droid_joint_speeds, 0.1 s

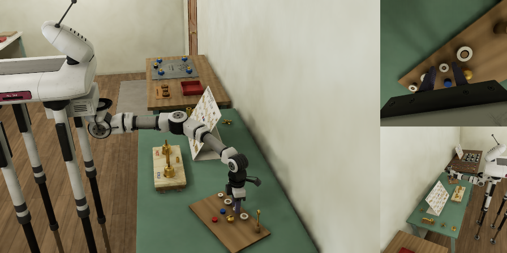R joints 5 92 101 58 82 81 119, 797 -360 35, 0 -1 -100, 0 -100 1, 39. Torso joints 673. Base. Camera 474 -1448 1027, 11 88 -47, 99 -14 -3

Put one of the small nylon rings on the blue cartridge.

[0.00, 0.00, 0.00, 0.00, 0.00, 0.00, 0.00, 0.90, 0.000, 0.000, 0.000, 0.00]
